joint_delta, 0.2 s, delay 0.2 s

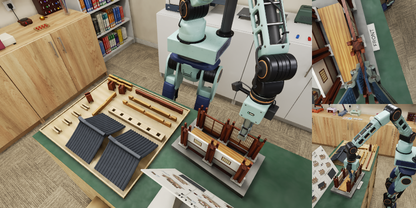R joints -55 43 -11 88 10 50 137, 409 411 119, 0 0 -100, -99 12 0, 5. Torso joints 433. Base. Camera 880 407 691, -54 -43 -72, -57 82 -6

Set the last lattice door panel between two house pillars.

R502513503503504484497495 B500500500
